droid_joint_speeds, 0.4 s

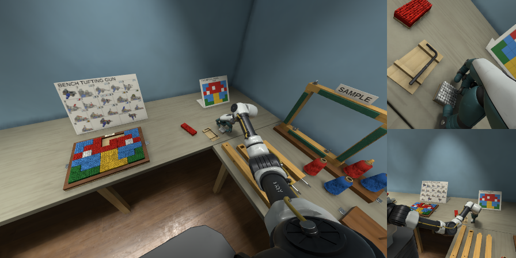R joints 42 39 63 52 -73 -34, 583 -506 22, 0 0 -100, 96 29 0, 29, tips 16 16 107, 16 78 108, 6 44 74, -10 40 66, -21 39 60. Torso joints 258. Base. Head -26 38. Camera 124 -43 600, 64 -34 -69, -43 -90 5

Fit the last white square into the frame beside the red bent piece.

[-0.01, -0.02, -0.05, 0.00, 0.05, -0.04, 0.77, 0.001, 0.012, 0.002, 0.003, -0.013, 0.000, 0.000, 0.000, 0.000, 0.000, 0.000, 0.000, 0.000, 0.000, 0.000, 0.000, 0.000, 0.000, 0.000, 0.00, 0.00]
